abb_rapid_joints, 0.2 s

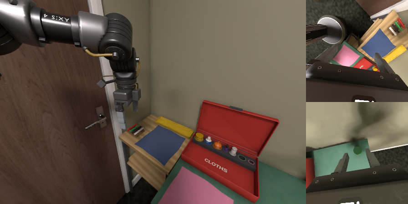R joints 103 76 -117 90 -47 -19 -54, 558 -644 87, 52 -25 -82, -43 -90 1, 52. L joints 144 20 -123 102 -69 47 75, 483 191 363, 0 0 -100, 100 0 0, 110. Torso joints 687. Base. Camera 139 20 613, 87 20 -45, 22 -98 0
T_ROB_R: MoveAbsJ [102.8,75.8,-117.5,90.4,-47.4,-19.0,-54.3], vmax, fine, tool0;
T_ROB_R: g_MoveTo 51.7;
T_ROB_L: MoveAbsJ [144.3,20.1,-123.3,102.0,-69.3,46.9,75.4], vmax, fine, tool0;
T_ROB_L: g_MoveTo 110.0;
Set_torso [687.0];
Set_base [0.0,0.0,0.0];

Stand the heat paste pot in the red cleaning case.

T_ROB_R: MoveAbsJ [98.9,73.6,-118.0,86.2,-42.6,-17.2,-55.2], vmax, fine, tool0;
T_ROB_L: MoveAbsJ [144.4,20.2,-123.2,102.1,-69.3,46.9,75.5], vmax, fine, tool0;
